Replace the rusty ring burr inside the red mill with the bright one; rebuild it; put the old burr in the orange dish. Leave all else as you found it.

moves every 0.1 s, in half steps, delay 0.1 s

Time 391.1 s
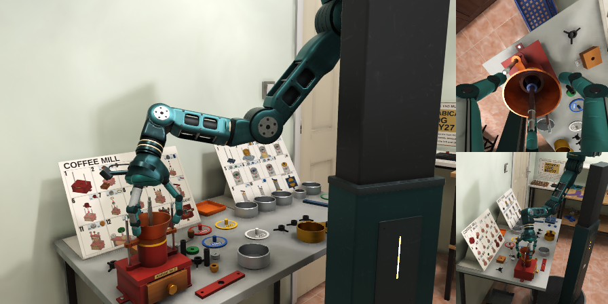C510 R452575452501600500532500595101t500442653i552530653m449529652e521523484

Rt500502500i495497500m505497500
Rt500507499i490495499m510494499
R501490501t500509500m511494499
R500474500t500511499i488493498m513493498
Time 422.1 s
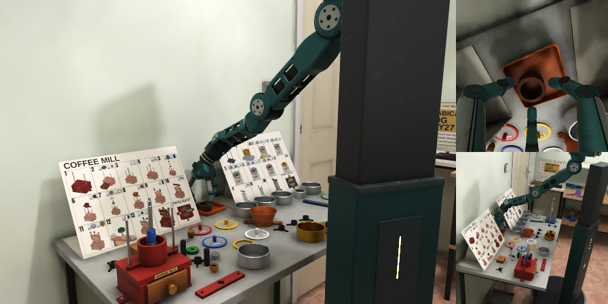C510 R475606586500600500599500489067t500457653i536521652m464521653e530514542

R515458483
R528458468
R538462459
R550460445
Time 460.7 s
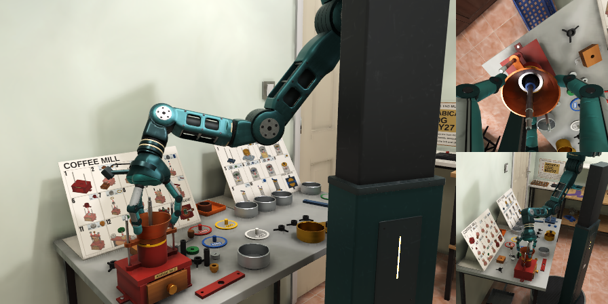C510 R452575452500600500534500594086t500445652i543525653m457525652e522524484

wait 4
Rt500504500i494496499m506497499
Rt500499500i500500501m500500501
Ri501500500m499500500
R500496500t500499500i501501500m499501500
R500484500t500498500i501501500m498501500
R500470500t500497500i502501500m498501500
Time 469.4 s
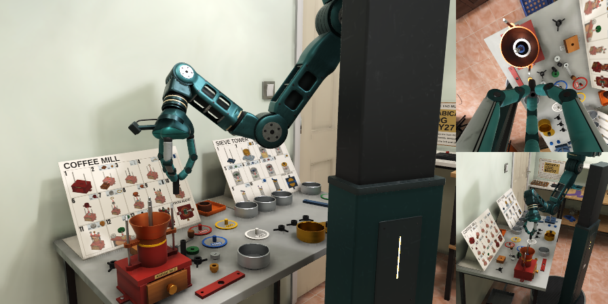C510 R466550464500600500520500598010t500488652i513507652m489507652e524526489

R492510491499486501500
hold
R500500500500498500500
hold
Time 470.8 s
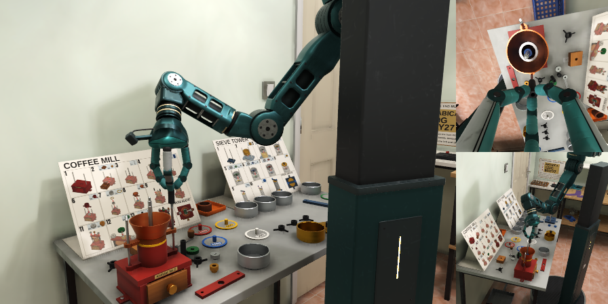C510 R463556462500600500495500600010t500488652i513507652m489507652e523524488

R500544500500488500500
R501552499500486500500
R501548501500488500500
R501536501500492500500
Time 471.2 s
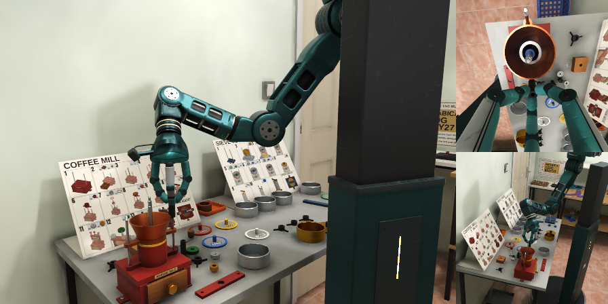C510 R463566461500600500486500599010t500487652i513507652m489507652e524525489

R500526503
R503520503
hold
R501504504
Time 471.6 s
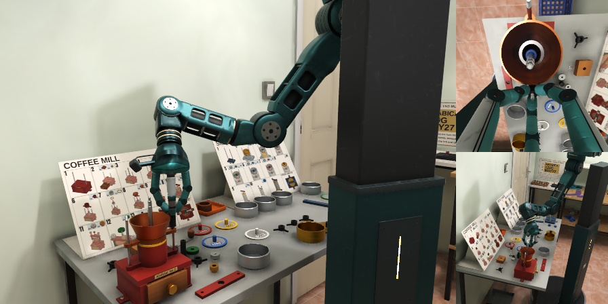C510 R464571461500600500483500599010t500487652i513507652m489506652e525526489

hold
hold
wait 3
R501500501500500500500
hold
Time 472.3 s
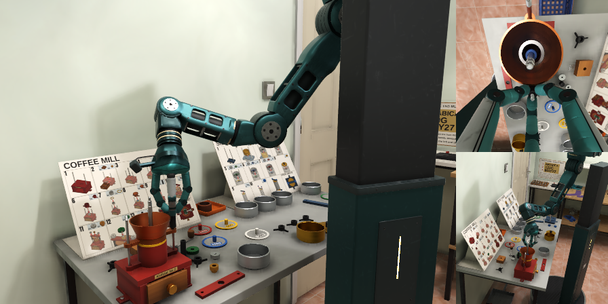C510 R463571462500600500483500599010t500487652i513507652m489506652e525526489

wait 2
Rt500506497i493495496m507496496
R500498503t500501500i499499500m501499500
R500484503t500499500i501500500m499500500
R501470504500502500500t500498500i501501500m499501500
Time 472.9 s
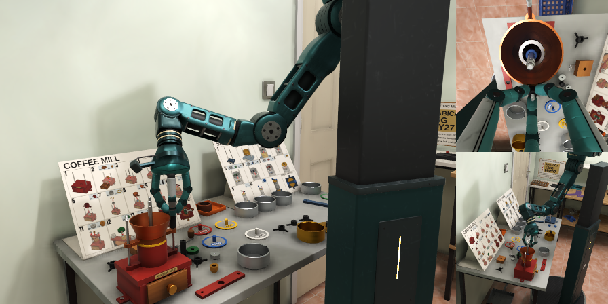C510 R464571461500600500483500599011t500487652i513507652m489506652e525526489

R501456504500506500500t500498499i502501499m498501499
R501452504500512500500t500498499i502501499
R500456514500520500500t500495499i505503500m494504500
R501468527500528500500t500494500
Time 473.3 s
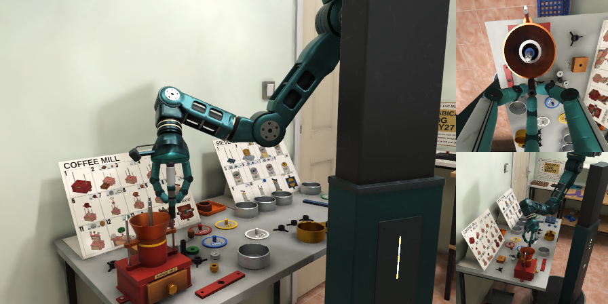C510 R464564462500600500486500599016t500483652i515509652m487507652e524526489

R502482537500534500500t500496501i503502501
R502494542500538500500
R502500545501538499500
R502504545501538499500
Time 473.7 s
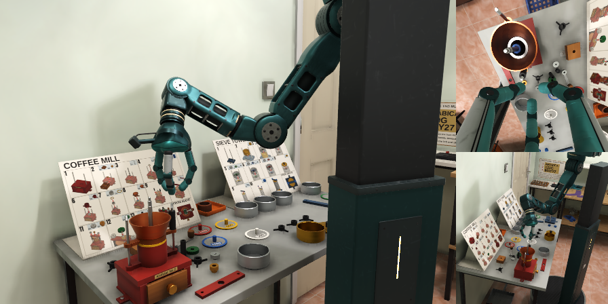C510 R464559468500600500507500600027t500478652i519511652m482510652e526527492

R503522544500538500500
R502544542500538500500
R502568542500538500500
R502582542501538501500
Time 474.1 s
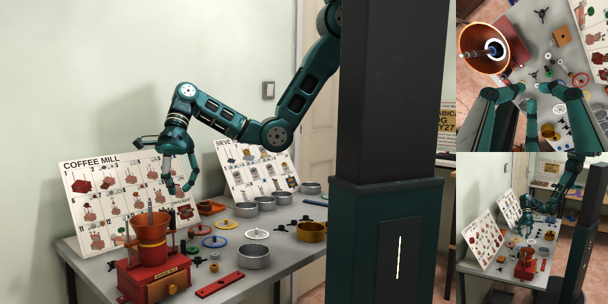C510 R464563478500600500537500593027t500478653i519511653m481511652e532531496

R503594544501538501500
R502598542501536501500
R500592538501534501500
R500580533501530501500
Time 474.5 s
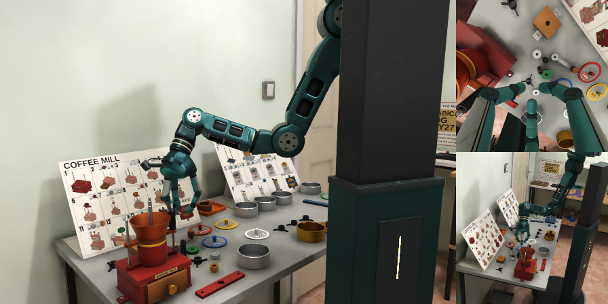C510 R465579486500600500558500581027t500478653i519511653m481511652e540535498

R501558524500522500500
R501538516499514501500
R500518508
R501506501501502501500
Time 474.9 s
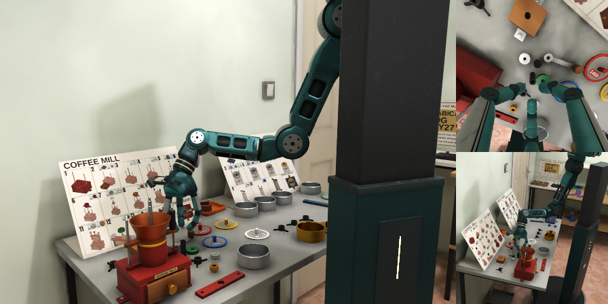C510 R465595493500600500573500568027t500478653i519511653m481511652e543536499

hold
hold
hold
hold
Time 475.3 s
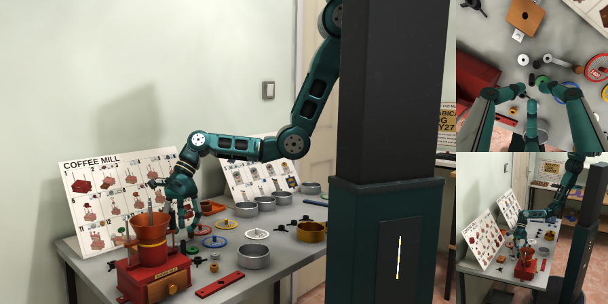C510 R465596493500600500574500567027t500478653i519511653m481511652e544536499

hold
R501516501
R500532500
R500538500
R500536500
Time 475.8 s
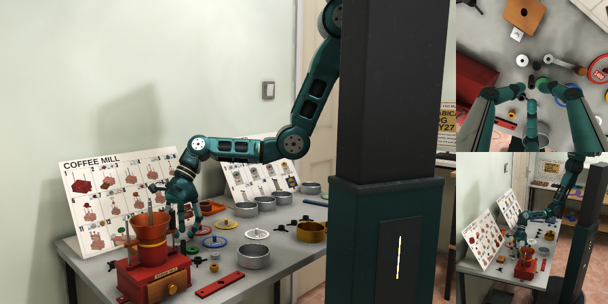C510 R465600493500600500574500567027t500478653i519511653m481511652e544536499

R500530500
R499522501
R499510501
hold
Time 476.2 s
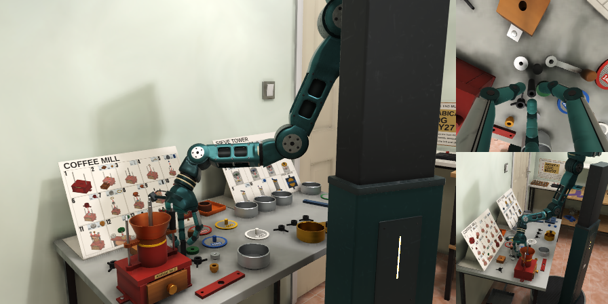C510 R465606493500600500574500567027t500478653i519511653m481511652e543536499

R500500500
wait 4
Rt500506500i496497500m504498500
hold
Rt500506500i495497500m504498500
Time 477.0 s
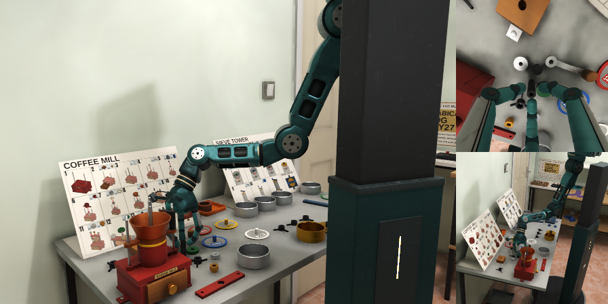C510 R465606493500600500574500567023t500481653i518510653m483510652e543536499

Rt500506500i495497500m504498500
Rt500506500i495497500m504498500
Rt500506500i495497500m504498500
Rt500503498i497498498m503498498
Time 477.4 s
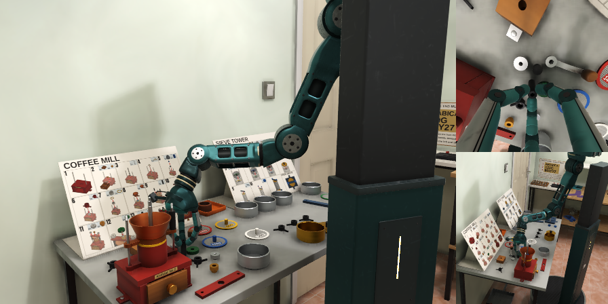C510 R465606493500600500574500567013t500487654i513508653m486508653e543536499

Rt500506496i492496495m507496495
Rt500509494i488493492m512493493
Rt500510494i487493492m512493493
R500490500t500510495i488493493
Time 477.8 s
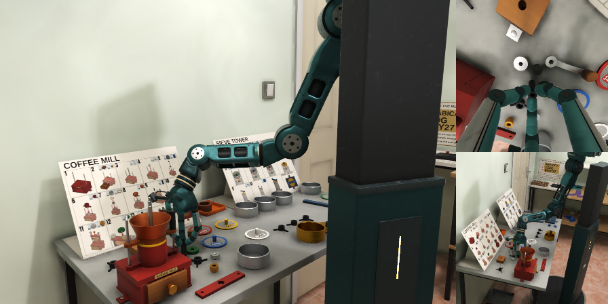C510 R465606493500600500574500567011t500488652i512507652m487507652e543536499

R500474500
R500460500
R500450500
R497440491
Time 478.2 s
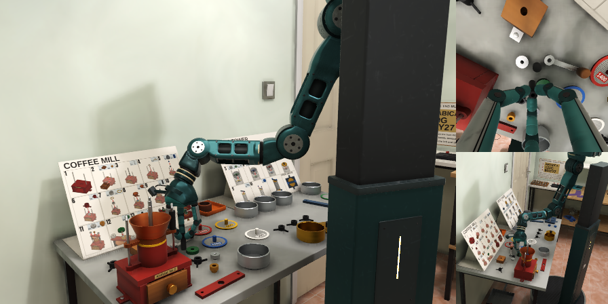C510 R465600493500600500574500567010t500488652i512507652m488507652e543536499

R489426477
R483416461500498500500
R477410450
R475408444499498499500
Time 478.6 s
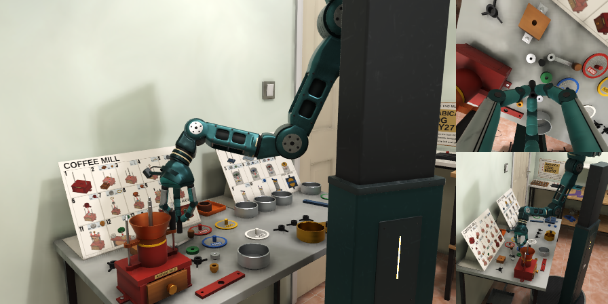C510 R462584487499600500573500568010t500488652i512507652m488507652e542536497

R473408443
R473408443
R472408441500498500500
R471414437
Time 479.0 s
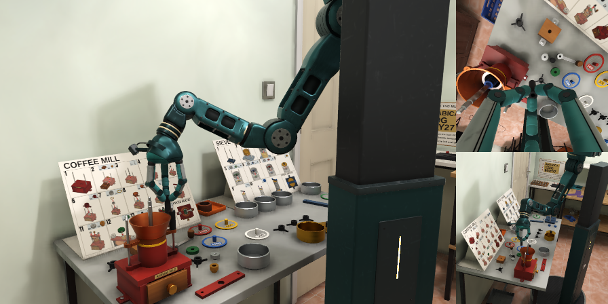C510 R457565476500600500573500568010t500488652i512507652m488507652e533531493

R469422433
R469432435
R472444441500502500500
R473462443
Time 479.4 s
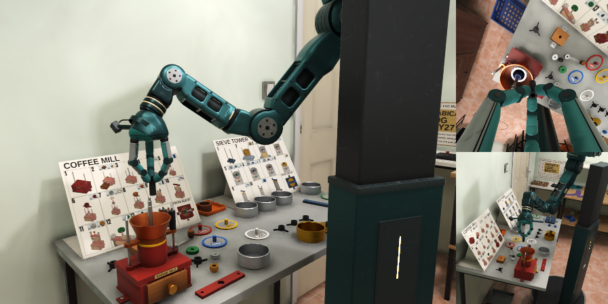C510 R450549462500600500573500569010t500488652i512507652m488507652e522524487

R472482438500502500500
R471502434500502500500
R472520436499502501500
R476530446499504501500
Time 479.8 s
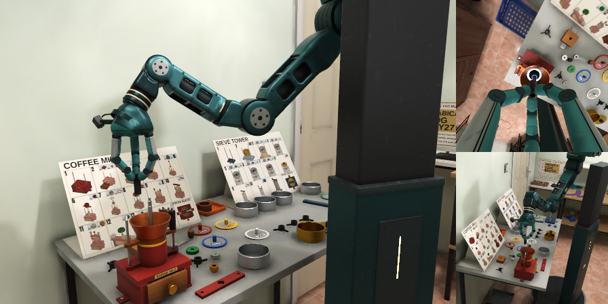C510 R444547449500600500574499568010t500488652i512507652m488507652e515517479

R481528460
R488518476
R495508489
hold
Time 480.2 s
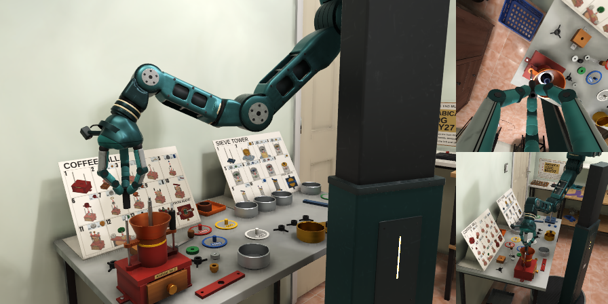C510 R441552442500600500575500566010t500488652i512507652m488507652e514514475

hold
hold
R501500501
Rt500509496i487493493m511495495
Rm511495495
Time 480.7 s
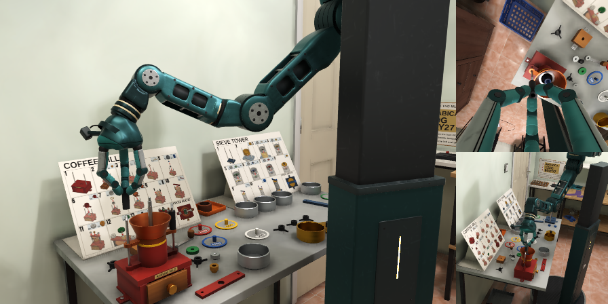C510 R441552442500600500575500566010t500488652i512507652m488507652e514514475

Rm511495495
Rm512495494
Rm512495494
R500506500m512495494
R499518499m512495494
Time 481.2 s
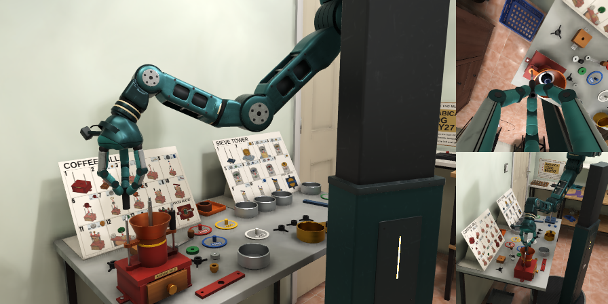C510 R441552442500600500575500566010t500488652i512507652m488507652e514514475

R499526499m512495494
R499526499m512495494
R500532500m512495494
R500546500m512495494
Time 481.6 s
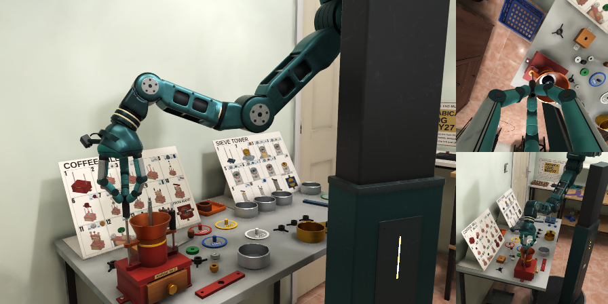C510 R440557442500600500575500566010t500488652i512507652m488507652e514514475

R501554501m512495494
R500552500m512495494
R499544501m512495494
R500532500m512495494
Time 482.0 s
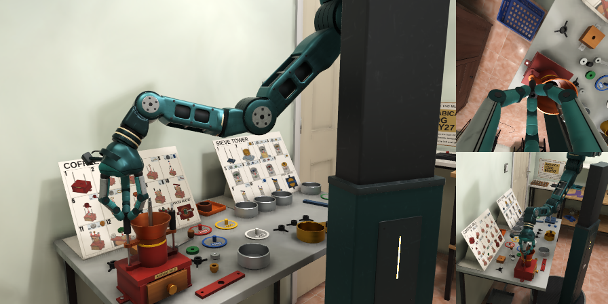C510 R440567442500600500575500566010t500488652i512507652m488507652e516516475

R500518500i487493492m512495494
R500508500m512495494
Rm512495494
Ri487493493m512495494
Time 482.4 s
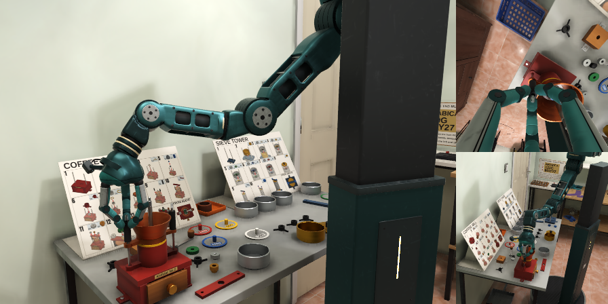C510 R440571441500600500575500566010t500488652i512507652m488507652e516516476

Ri487493493m512495494
Ri487493493m512495494
Ri487493493m512496494
Ri487493493m512496494
Ri487493493m512496494
Ri487493493m512496494
Ri487493493m512496494
Rt500504498i493496497m506498497
Rt500499500i499500500m501500500
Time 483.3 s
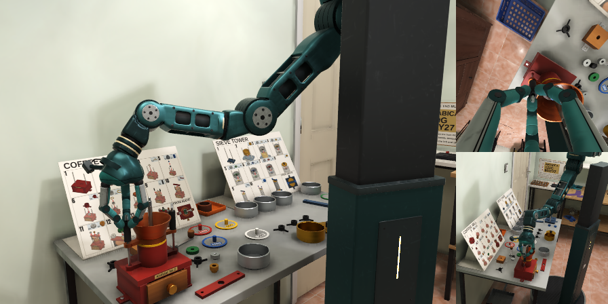C510 R440571441500600500575500566010t500488652i512507652m488507652e516516476

R500492500i501500500m499500500
R500476500t500499500i501501500m499501500
R500460500t500498499i502501499m498501499
R504452502t500497499i502501499m498501499
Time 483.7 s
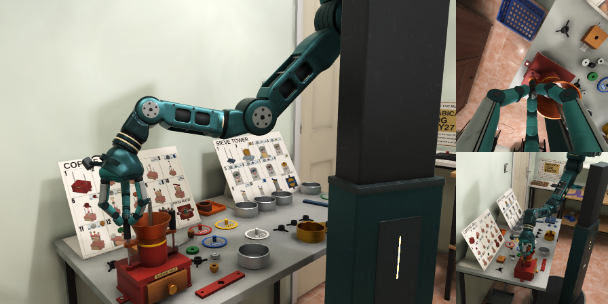C510 R440568441500600500575500566014t500486653i514508653m486508652e516516475

R514448503499500501500t500490500i507504500m493504500
R527446505497500503500t500486501i512507501m488507501
R551452510496500504500t500486501m488507501
R579464516494500505500t500491500i507504500m492504500
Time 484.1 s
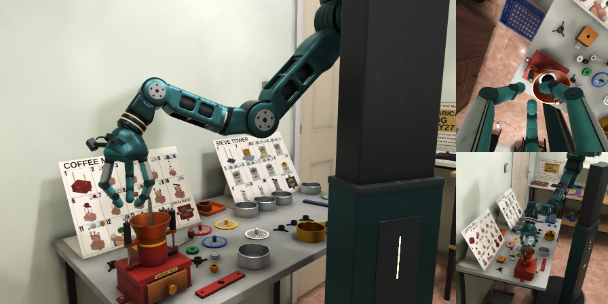C510 R444557442498600498575503566034t500475653i522513653m478513652e517518476

R600488518491500508500m497502500
R608512521491500508500
R606538521491500508500
R597560518493498507500
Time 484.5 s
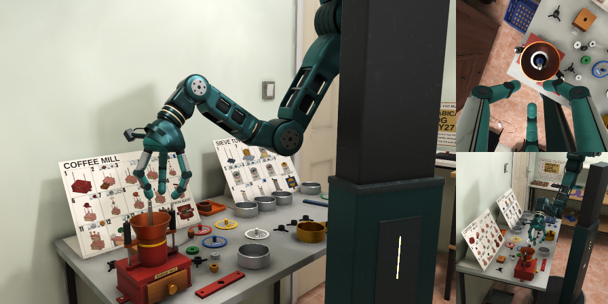C510 R464556446491599492574512566045t500469652i527515652m473515652e534530481

R586578515493498507500
R573590513491498508500
R565596513491498508500
R562600513493498510500
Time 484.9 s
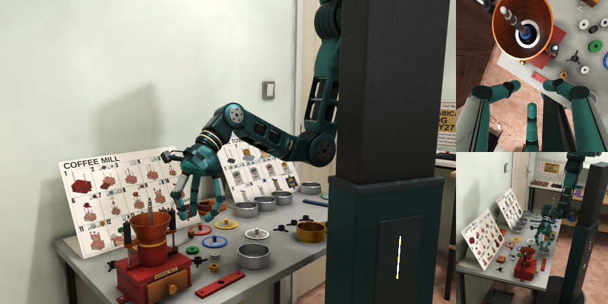C510 R480572449485598486573520566045t500469652i527515652m473516652e557540490

R551600510493498510500
R535598508491498508500
R520586506493498507500
R511564503494500505500
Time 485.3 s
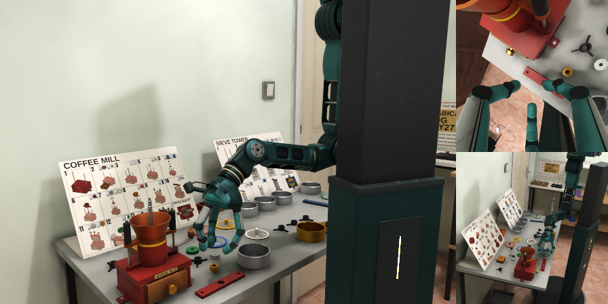C510 R489590450480596482570527566045t500469652i527515652m473516652e574542496

R507538502
R503516500
hold
hold
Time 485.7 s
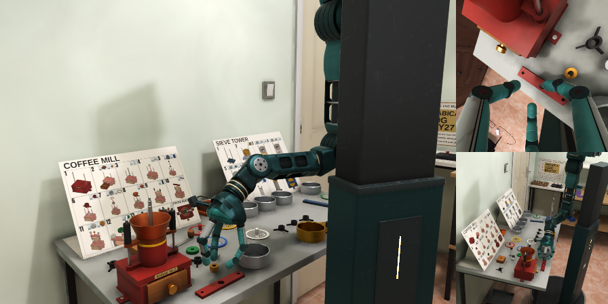C510 R491600451478595479570530565045t500469652i527515652m473516652e577541498

hold
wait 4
R500512500
R500526500
R500540500
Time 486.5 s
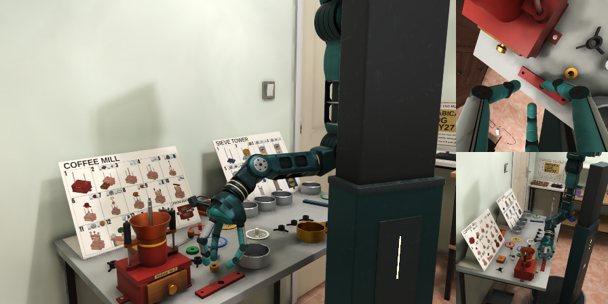C510 R491600451478595479570530565045t500469652i527515652m473516652e577541497

R501544501
R501540501
R499530501
R499522501
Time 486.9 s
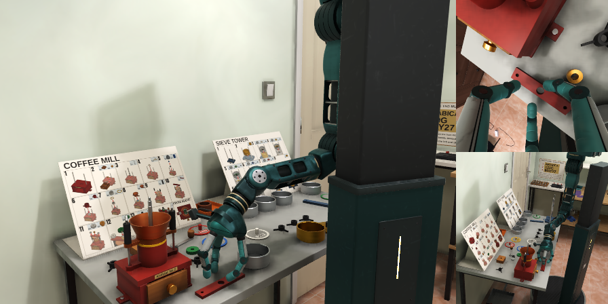C510 R491608451478595479570530565045t500469652i527515652m473516652e576541497

R500518500
hold
R501504499
hold
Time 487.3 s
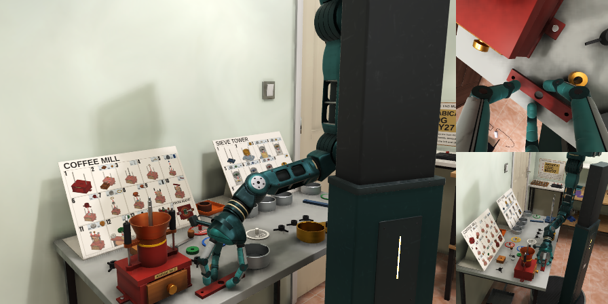C510 R491612451478595479570530565045t500469652i527515652m473516652e574542496

hold
hold
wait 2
R500500500499498501500t500505500i495497500m504497500
Rt500511500i490494500m509495500
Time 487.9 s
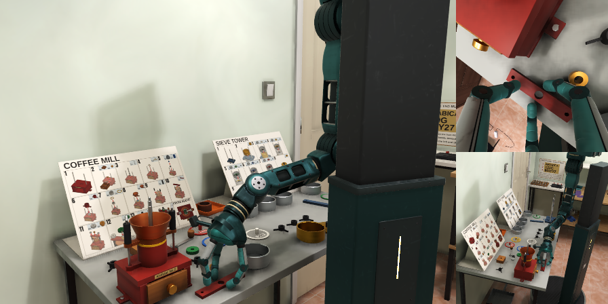C510 R491612451478595479570531565045t500469652i527515652m473516652e575542496

R500500500500500500500t500512500i490494500m510494500
Rt500512500i489494500m510494500
Rt500510500i496498500m510494500
R500500500t500504499i494496498m505497498
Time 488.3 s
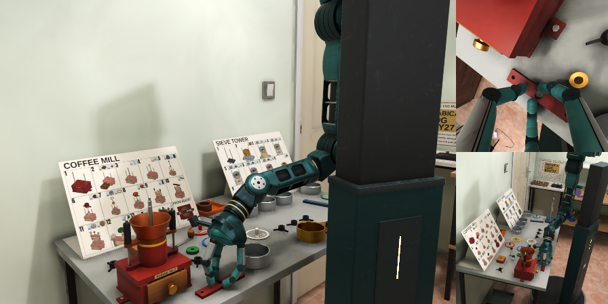C510 R491612451477595479569531565022t500483653i517510653m482510653e575542496

Rt500504497i490494494m510494494
Rt500503496i488493493m510494493
Rt500504497i487493493m512493493
Rt500503498i486492493m513492493
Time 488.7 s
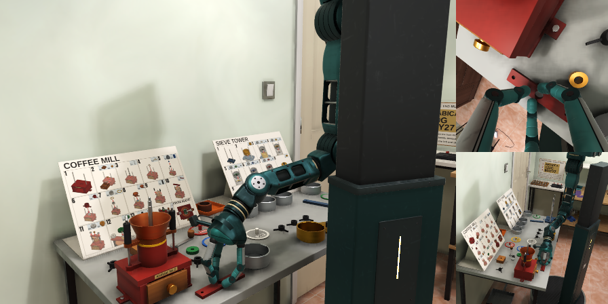C510 R491612451478595479569531565018t500488649i517510653m482510653e575542497

Rt500502499i485492492m514492492
R500500500t500502499i484491492m515491492
R500494500t500503499i483490491m516490491
R500484500t500503499i482490490m518490490
R500468500
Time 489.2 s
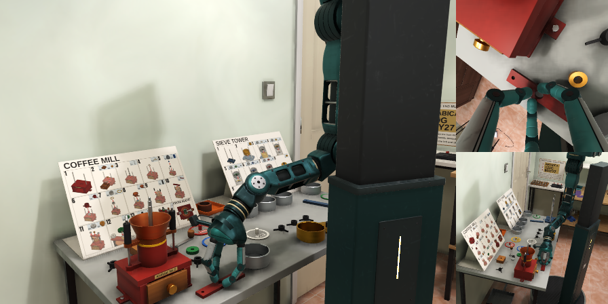C510 R491612451478595479569531565016t500492648i517510653m482510653e575542497

R500454500
R500440500
R496428498
R490410498
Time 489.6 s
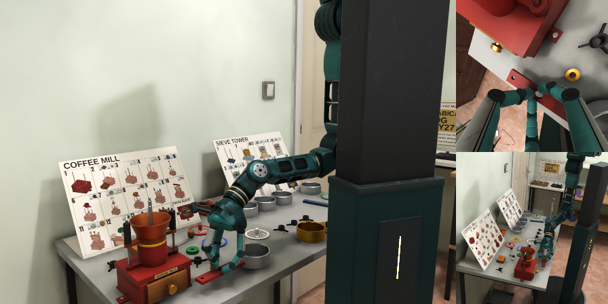C510 R491603451478595479569531565015t500494647i517510653m482510653e577541497

R483396500
R470390501500502500500
R459392500
R449394499500502500500
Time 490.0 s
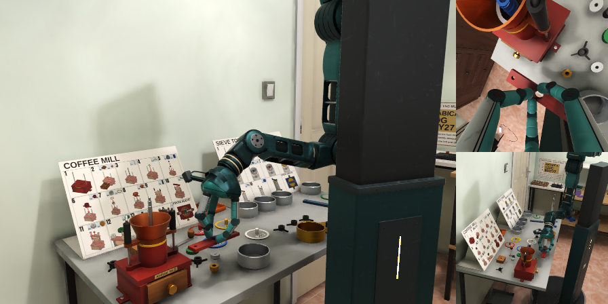C510 R487581451477595479570531565015t500494647i517510653m482510653e575542497

R443398498500502500500
R435404498500504500500
R428414497
R428432497
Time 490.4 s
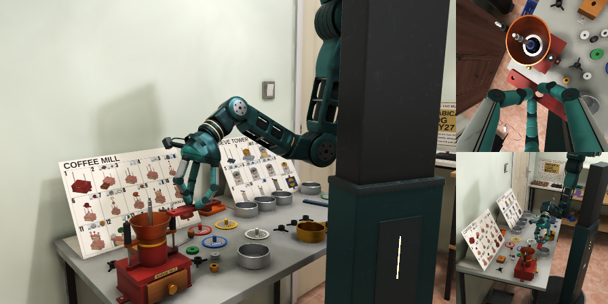C510 R474560450477595479571531563015t500494647i517510653m482510653e560540492

R429450498
R425472499
R421488498
R432498498
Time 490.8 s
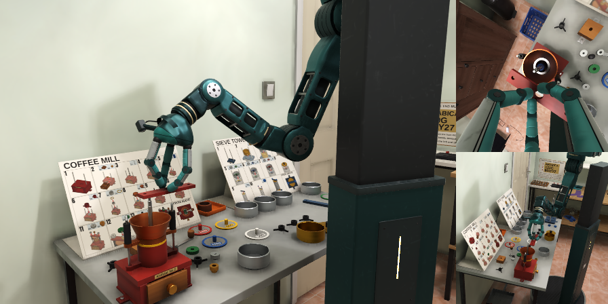C510 R459552450477595479571531563015t500494647i517510653m482510653e542535488

R450500500
R475500499
hold
hold
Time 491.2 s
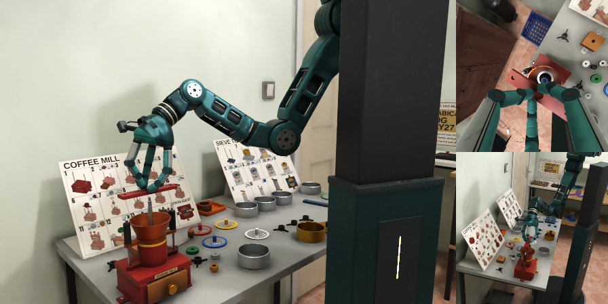C510 R450552450477595479571531563015t500494647i517510653m482510653e534531487

hold
hold
hold
hold
hold
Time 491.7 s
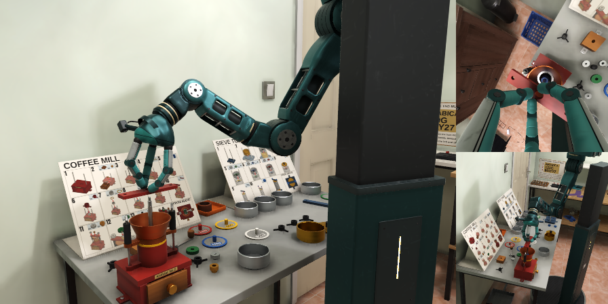C510 R450552450477595479571531563015t500494647i517510653m482510653e534531487

hold
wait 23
R500508500500504497500
R500518500500504494500
R501530501500504494500
